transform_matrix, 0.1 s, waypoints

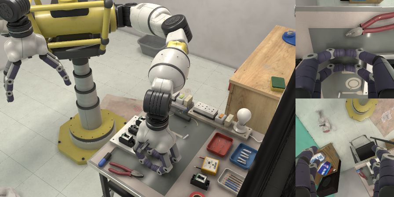R 642 -130 262, 0 0 -100, -30 95 0, 202, tips 29 -117 235, 29 116 235, -29 116 235, -29 -116 235. L 936 317 -1, 0 0 -100, -74 -68 0, 0, tips 29 12 211, 29 -11 211, -29 -14 210, -29 13 210. Camera 1656 153 956, -76 14 -63, 18 98 -1
right matrix: -0.954 -0.299 0.000 0.642 -0.299 0.954 0.000 -0.130 0.000 0.000 -1.000 0.262; gripper: 0.202; thumb: 0.029 -0.117 0.235; index: 0.029 0.116 0.235; middle: -0.029 0.116 0.235; ring: -0.029 -0.116 0.235
left matrix: 0.677 -0.736 -0.001 0.936 -0.736 -0.677 -0.003 0.317 0.002 0.003 -1.000 -0.001; gripper: 0.000; thumb: 0.029 0.012 0.211; index: 0.029 -0.011 0.211; middle: -0.029 -0.014 0.210; ring: -0.029 0.013 0.210

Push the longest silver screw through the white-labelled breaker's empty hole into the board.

right matrix: -0.954 -0.299 0.000 0.642 -0.299 0.954 0.000 -0.130 0.000 0.000 -1.000 0.263
left matrix: 0.677 -0.736 -0.001 0.936 -0.736 -0.677 -0.003 0.318 0.002 0.003 -1.000 -0.001; thumb: 0.029 0.011 0.209; index: 0.029 -0.006 0.208; middle: -0.029 -0.008 0.208; ring: -0.029 0.008 0.208
